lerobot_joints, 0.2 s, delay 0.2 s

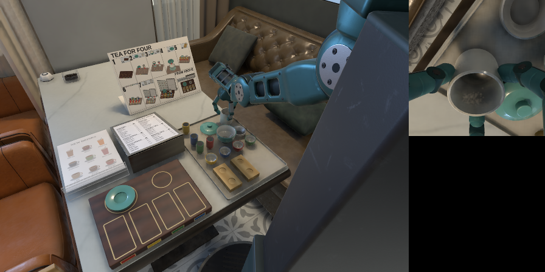R joints -27 47 34 -39 -68 -103, 602 190 62, 0 0 -100, -77 64 0, 52, tips 0 -35 152, 29 17 152, -30 17 152. Torso joints 694. Base. Camera -259 191 726, 72 8 -69, 13 -99 2
{"j1.pos": -26.7, "j2.pos": 46.6, "j3.pos": 34.1, "j4.pos": -39.5, "j5.pos": -67.9, "j6.pos": -102.5, "grip.pos": 35, "thumb_x.pos": 0.0, "thumb_y.pos": -34.8, "thumb_z.pos": 151.8, "index_x.pos": 29.1, "index_y.pos": 16.8, "index_z.pos": 151.7, "middle_x.pos": -29.7, "middle_y.pos": 17.2, "middle_z.pos": 151.8, "t1.pos": 694.3, "forward.pos": 0.0, "left.pos": 0.0, "turn_left.pos": 0.0}

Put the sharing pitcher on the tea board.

{"j1.pos": -28.4, "j2.pos": 40.3, "j3.pos": 54.2, "j4.pos": -36.9, "j5.pos": -78.9, "j6.pos": -111.4, "grip.pos": 25, "thumb_x.pos": 0.0, "thumb_y.pos": -25.8, "thumb_z.pos": 149.3, "index_x.pos": 16.9, "index_y.pos": 10.4, "index_z.pos": 148.0, "middle_x.pos": -17.4, "middle_y.pos": 9.7, "middle_z.pos": 148.0, "t1.pos": 694.2, "forward.pos": 0.0, "left.pos": 0.0, "turn_left.pos": 0.0}
